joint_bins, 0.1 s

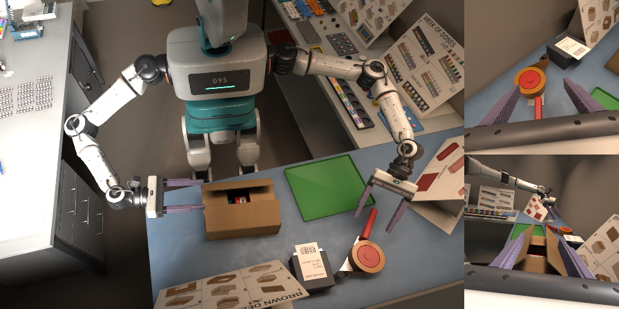R joints 55 58 -65 92 -24 58 -91, 471 -100 217, 1 99 -14, 100 -1 -1, 76. L joints 77 75 -86 72 -50 47 -55, 599 457 143, 61 -44 -66, -55 -83 4, 97. Torso joints 378. Base. Camera 886 -30 1086, -54 5 -84, 11 99 -1

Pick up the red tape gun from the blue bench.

128 128 128 128 128 128 128 151 114 123 134 116 148 129 101 188 128 128 128 128
